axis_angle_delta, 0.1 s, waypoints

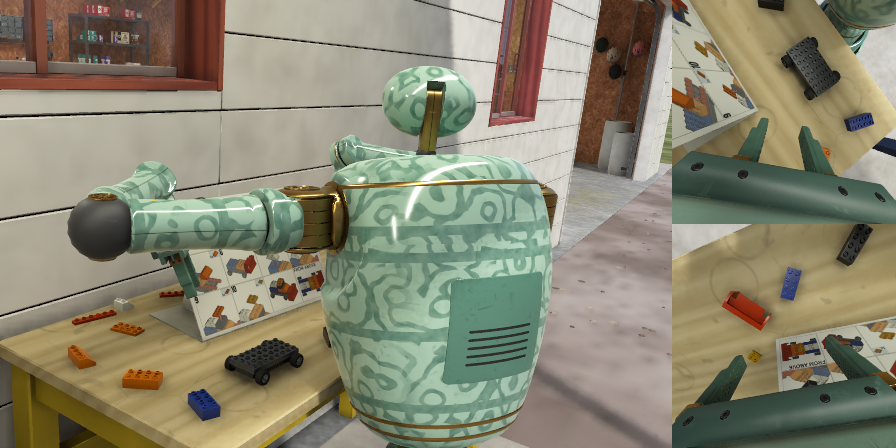R 499 -37 171, 0 0 -100, -44 90 -1, 110. L 325 369 146, -12 -35 -93, -94 34 -1, 43. Base. Camera -834 647 590, 87 -43 -25, -43 -90 8

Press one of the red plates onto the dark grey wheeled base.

right position: 0.1 0.0 -0.1; rotation: 0.65 0.08 -0.76 0.3
left position: 1.2 1.9 -0.2; rotation: -0.42 0.10 0.90 10.4
base: 0.0 0.0 0.0
